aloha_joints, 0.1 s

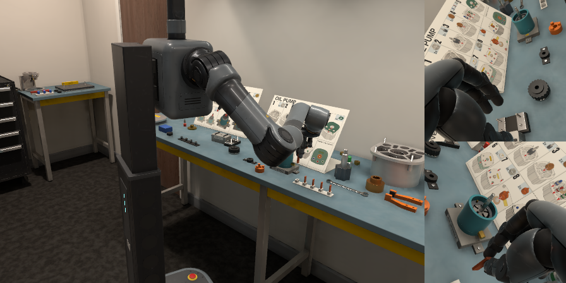R joints 14 51 -29 115 66 -58 -18, 511 -155 947, -1 8 -100, 54 84 7, 0, tips 16 40 123, 24 54 124, 6 45 65, -13 42 57. L joints -34 67 27 130 91 -63 -31, 393 378 1038, 0 0 -100, -70 71 0, 35, tips 17 -21 124, 26 -72 125, 6 -72 125, -13 -41 67. Torso joints 767. Base. Camera -371 -1119 1443, 42 84 -34, 90 -44 1
[-0.598, 1.166, 0.478, 2.274, 1.595, -1.104, -0.540, 0.36, 0.017, -0.021, 0.124, 0.026, -0.072, 0.125, 0.006, -0.072, 0.125, -0.013, -0.041, 0.067, 0.243, 0.892, -0.508, 2.014, 1.154, -1.005, -0.317, 0.00, 0.016, 0.040, 0.123, 0.024, 0.054, 0.124, 0.006, 0.045, 0.065, -0.013, 0.042, 0.057, 0.767, 0.000, 0.000, 0.000]

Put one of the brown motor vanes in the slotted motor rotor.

[-0.596, 1.167, 0.476, 2.272, 1.595, -1.104, -0.540, 0.36, 0.017, -0.021, 0.124, 0.026, -0.072, 0.125, 0.006, -0.072, 0.125, -0.013, -0.041, 0.067, 0.208, 0.844, -0.500, 2.121, 0.840, -1.056, 0.161, 0.00, 0.018, 0.047, 0.122, 0.023, 0.047, 0.122, 0.006, 0.045, 0.065, -0.013, 0.042, 0.057, 0.767, 0.000, 0.000, 0.001]
